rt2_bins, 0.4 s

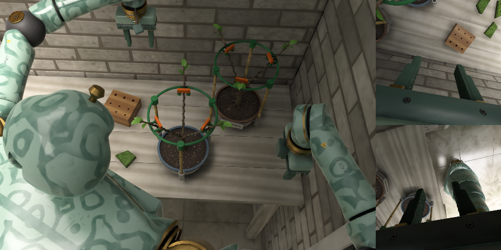R 390 -320 416, 0 0 -100, -88 -47 0, 46. L 541 233 430, 0 0 -100, -47 88 0, 58. Base. Camera -48 -284 1218, 44 26 -86, 51 -86 0

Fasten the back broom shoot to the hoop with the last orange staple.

1 128 128 128 128 128 128 148 128 128 128 128 128 128 121 128 128 128
